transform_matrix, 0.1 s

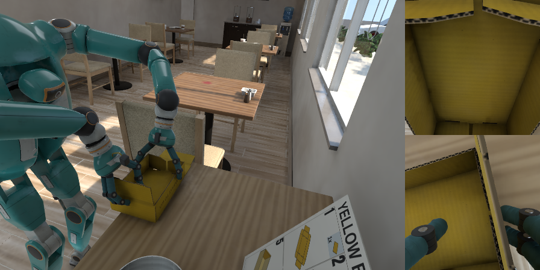R 498 -94 74, 43 10 -90, -16 -97 -19, 51, tips 0 -34 146, 12 33 146, -12 34 147. L 508 42 55, -1 -34 -94, 100 -1 -1, 126, tips 0 79 142, 12 -78 143, -12 -77 144. Base. Camera 818 -531 553, -24 84 -48, 95 30 6
right matrix: 0.890 -0.157 0.427 0.498 -0.220 -0.970 0.102 -0.094 0.398 -0.185 -0.898 0.074; gripper: 0.051; thumb: 0.000 -0.034 0.146; index: 0.012 0.033 0.146; middle: -0.012 0.034 0.147
left matrix: 0.009 1.000 -0.012 0.508 0.941 -0.013 -0.338 0.042 -0.338 -0.008 -0.941 0.055; gripper: 0.126; thumb: 0.000 0.079 0.142; index: 0.012 -0.078 0.143; middle: -0.012 -0.077 0.144
base: 0.000 0.000 0.000

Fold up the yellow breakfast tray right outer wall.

right matrix: 0.854 -0.273 0.442 0.502 -0.364 -0.921 0.135 -0.096 0.370 -0.276 -0.887 0.091; gripper: 0.049; middle: -0.012 0.032 0.146
left matrix: 0.009 1.000 -0.009 0.508 0.941 -0.012 -0.339 0.042 -0.339 -0.006 -0.941 0.054; gripper: 0.125; thumb: 0.000 0.060 0.149; index: 0.012 -0.065 0.148; middle: -0.012 -0.061 0.150
